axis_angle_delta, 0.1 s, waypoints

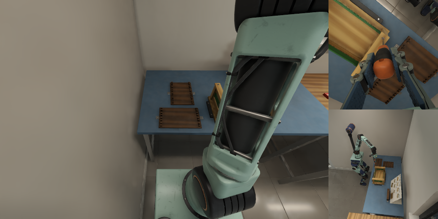R 434 -216 314, 0 1 -100, -78 63 0, 31. Base. Head 0 53. Camera -6 135 688, 61 0 -79, 0 -100 0

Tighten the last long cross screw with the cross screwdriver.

position: 0.1 -0.1 -0.2; rotation: -0.03 0.00 -1.00 15.5; gripper: 2.2
base: 0.0 0.0 0.0
head: 0.7 -0.3
